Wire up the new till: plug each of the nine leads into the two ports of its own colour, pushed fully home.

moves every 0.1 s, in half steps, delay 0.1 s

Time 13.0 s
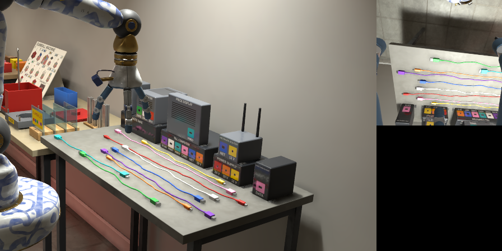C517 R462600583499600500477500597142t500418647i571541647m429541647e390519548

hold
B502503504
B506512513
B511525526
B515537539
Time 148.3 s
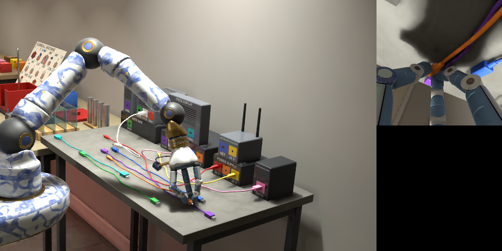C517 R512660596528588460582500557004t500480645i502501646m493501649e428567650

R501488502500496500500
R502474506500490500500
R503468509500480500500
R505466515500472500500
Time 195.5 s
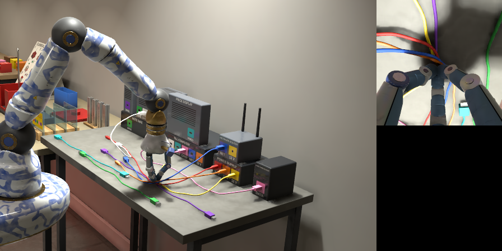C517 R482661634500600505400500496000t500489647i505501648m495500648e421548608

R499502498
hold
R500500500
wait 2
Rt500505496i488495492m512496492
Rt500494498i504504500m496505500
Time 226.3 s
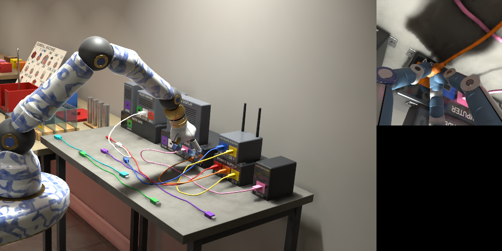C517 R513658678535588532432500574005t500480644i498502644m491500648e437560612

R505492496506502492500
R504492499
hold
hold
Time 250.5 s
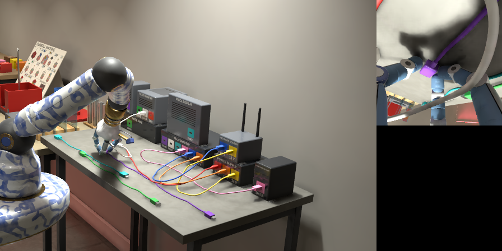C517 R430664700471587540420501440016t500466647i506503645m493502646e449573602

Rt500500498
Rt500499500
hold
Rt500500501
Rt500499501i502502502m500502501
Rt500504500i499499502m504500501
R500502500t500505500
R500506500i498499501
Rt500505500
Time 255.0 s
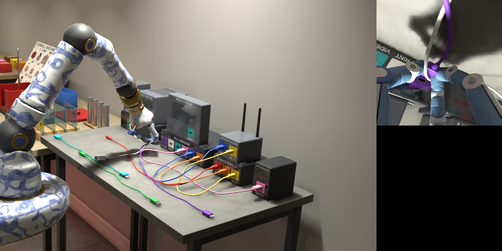C517 R475658716536587533437497578008t500474645i502501645m493501647e422555635

hold
hold
hold
Rt500526487i470483471m536482466
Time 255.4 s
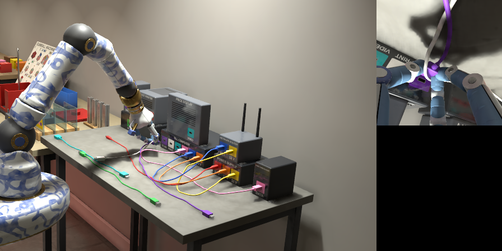C517 R475658716536587533437497578008t500474645i502501645m493501647e422555635

R503500503498498501500t500525489i471483473m535483468
R506500506494496502500t500524489i472484474m535483469
R506500506494496502500m534483470
R506500506494496502500t500523489i473484475
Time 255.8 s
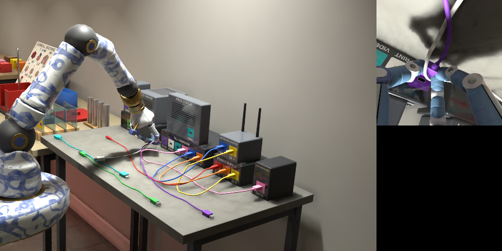C517 R476658717535589531436498576008t500473645i502501645m493501647e424556636

R506500506494496502500m533484471
R509500507494496502500t500523490i473485476
R506500506494496502500
R506500506494496502500
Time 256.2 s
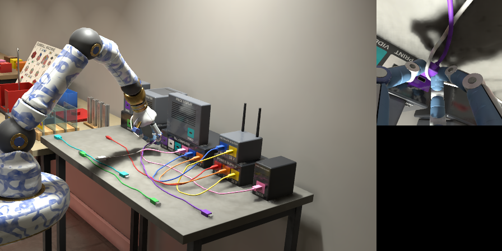C517 R477658718532590528433500574008t500473645i502501645m493501647e428559636

R506500506494496502500m533484472
R506500506
R509498507498498501500i474485476
R509500507
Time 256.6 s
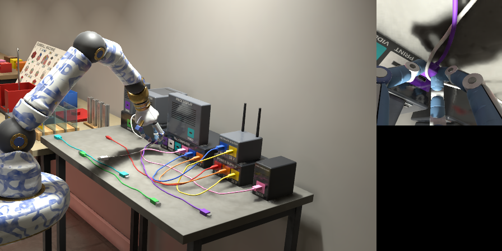C517 R479658720530592526431502573008t500473645i502501645m493501648e430561638

R509502507
R500498500t500524489i472484474m534483470
R499500498t500526488i470483472m536483467
R500502500
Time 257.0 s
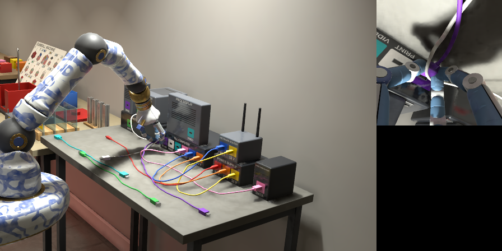C517 R479658720530592526431502573008t500473645i502501645m493501647e430561638

hold
hold
hold
R497500499t500523489i473484475m534484470
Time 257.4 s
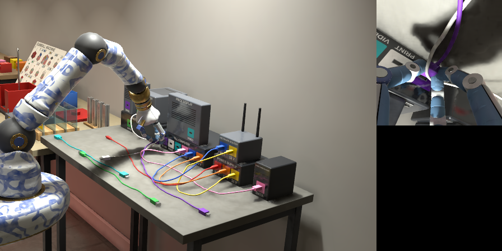C517 R479658720530592526431502573008t500473645i502501645m493501647e430561638

R495500498502500499500t500522490i474485476m533484472
R494498496510498492500
R494496494515494488500
R494496496512496492500
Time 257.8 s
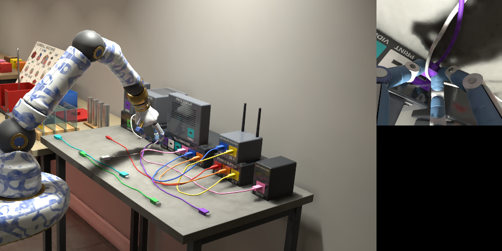C517 R478658719534588532430501571008t500473645i502501645m493501648e427558636

hold
hold
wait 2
R503498501
R503500503
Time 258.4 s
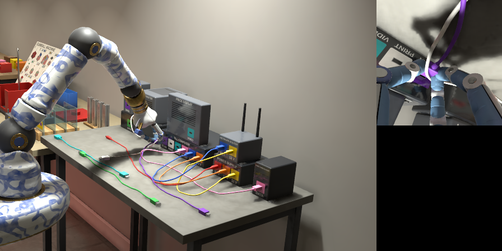C517 R478658719535587534430501571008t500473645i502501645m493501648e426557636

R506502504
R506502506
R509500507
R509500507
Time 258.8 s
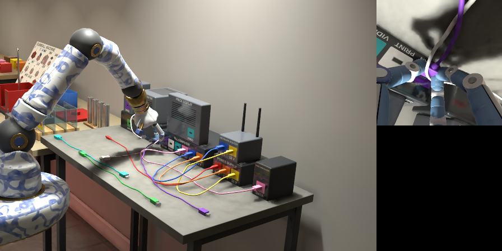C517 R479658720535587534430501571008t500473645i503501645m493501648e427559637

R498500501t500526487i469483470m536482465
Rt500527486i469482469m537482464
hold
hold
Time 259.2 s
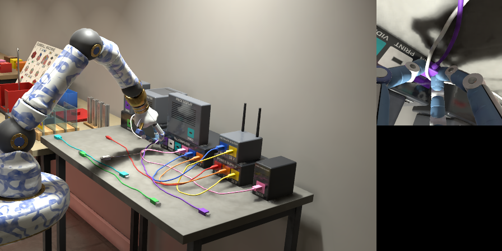C517 R479658720535587534430501571008t500474645i503501645m494501647e427558637

hold
hold
R504500499t500523490i473484475m533484471
R506498498t500525488i470483472m535482467
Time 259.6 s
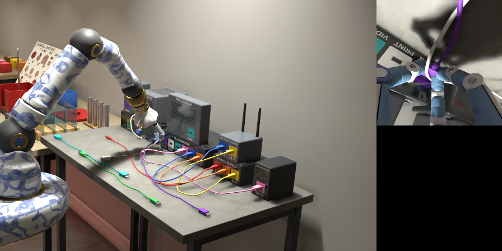C517 R479658720535587534430501571008t500474645i503501645m494501647e427558637

R503498503t500528486i467481467m538481462
R499500509t500531483i465480462m540479457
R502500506
R505500502
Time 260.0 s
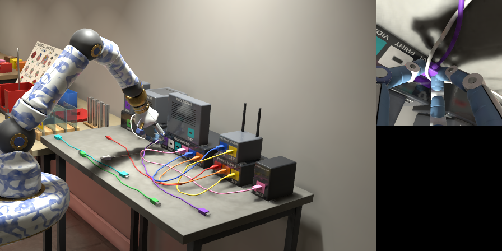C517 R479658720535587534430501571008t500474645i502501645m494501647e427559637

R508502504
R506502506
hold
hold
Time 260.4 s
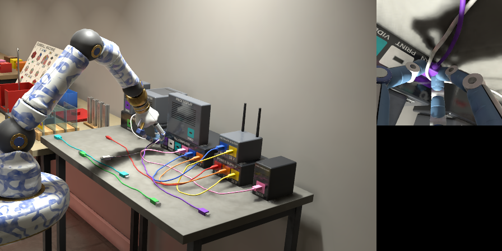C517 R480658721535587534430501572008t500474645i502502645m494501647e427559637

hold
R507502508
hold
R508502510
R509502507
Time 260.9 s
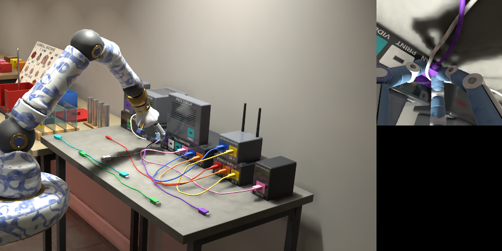C517 R480658721535587533430501572008t500474645i503502645m494501647e428559637

hold
R507502508
hold
hold
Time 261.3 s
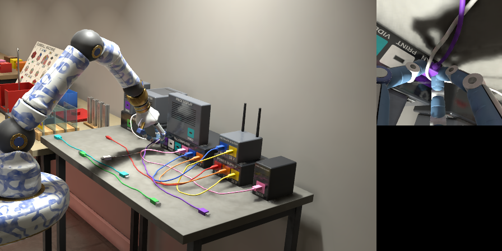C517 R480658721535588533430501572008t500474645i503502645m494501647e428559637

R510504511497498497500t500535479i462478453m544477447
R513504512496498495500t500536477i461477450m544477444
R515502512503498503500t500537477m544477444
R517502513510496509500
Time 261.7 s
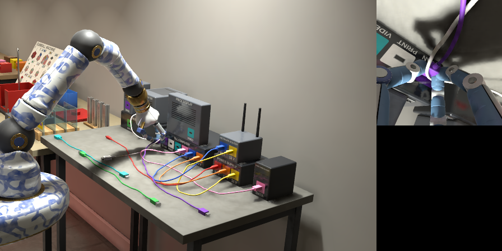C517 R480658721535588532430501572007t500474644i503502645m494501647e428560638

R519504512507492502500
R514506510502490493500
R513504512500502494500
R514502516499514498500
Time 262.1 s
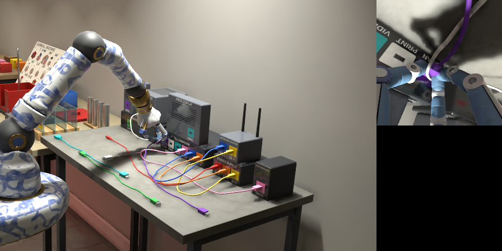C517 R481658722535587535429500571007t500475644i503502645m494502647e429560637

R514502514498504501500
R514502510500488500500
hold
R514502510501498497500
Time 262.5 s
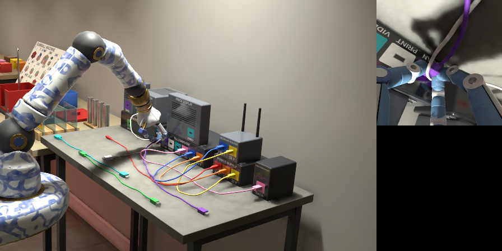C517 R481658722534588534429500571007t500475644i502503645m494502647e429560637

R509502507t500535478
R504502505
R503502503
hold
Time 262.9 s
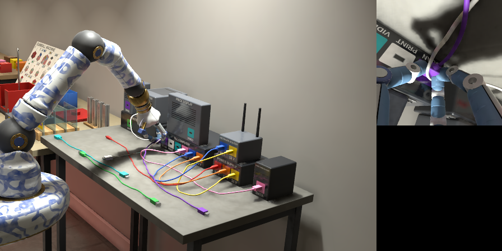C517 R481658722535587534430500571007t500475644i502502645m494501647e428560638

hold
Rt500499499i486491488m521490483
Rt500491500i502500499m502501497
Rt500488500
hold
